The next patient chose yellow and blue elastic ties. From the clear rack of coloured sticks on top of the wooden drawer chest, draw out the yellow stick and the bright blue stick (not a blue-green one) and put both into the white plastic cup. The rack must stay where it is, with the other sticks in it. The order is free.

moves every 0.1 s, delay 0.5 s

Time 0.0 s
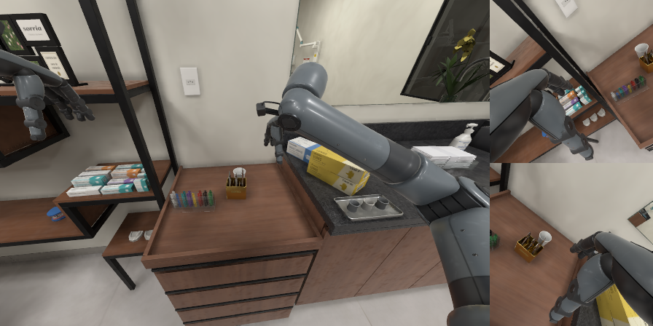C532 R524561369500600500488500599096t517487622i529606624m506607625r482607621e598557306 L406527338499600500512500401096t517513622i529394623m506393625r482393621e378536250

hold
Rm500498500
Rm500481499r501490501
Rm500456486r504458495
Ri500499500m500444464r505437468
Rm500457457r504448448
Rm500481468r501475453
Rm500495486
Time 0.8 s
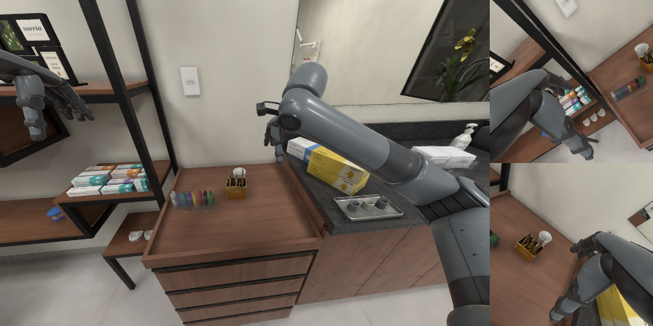C532 R524561369500600500488500599096t517487622i529606624m506606625r482607621e598557306 L406527338499600500512500401096t517513622i529394623m506393625r482393621e378536250

Rm500498494r500500492
Ri500499501m500500495
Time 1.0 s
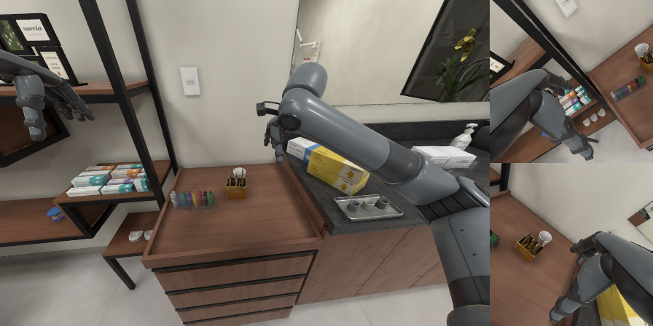C532 R524561369500600500488500599086t517487622i529606624m506574618r485579621e598557306 L406527338499600500512500401096t517513622i529394623m506393625r482393621e378536250

R496503501t500506502i499489502
R488507502501502501500t500511502i498483502
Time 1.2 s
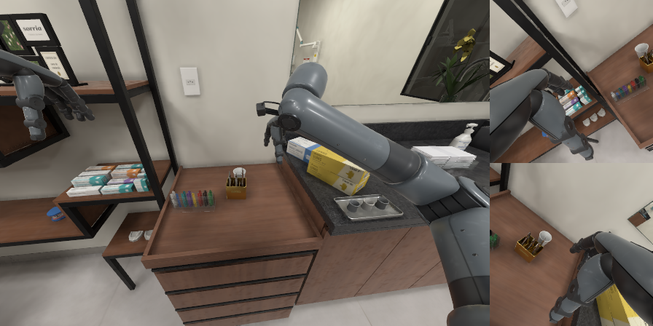C532 R524561369500600500488500599071t517487622i529605624m506546587r487541582e598557306 L406527338499600500512500401096t517513622i529394623m506393625r482393621e378536250

R477514505501504502500t500512501i499486500
R467521508501505503500t500512500i499491499
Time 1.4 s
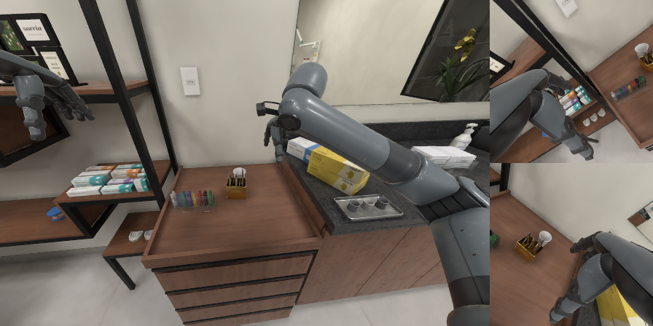C532 R524561369500600500488500599071t517487622i529605624m506544579r487540568e598557306 L406527338499600500512500401096t517513622i529394623m506393625r482393621e378536250

R460526509502506503500t500510500i499491500
R458528509503506503500t500512500i499488500
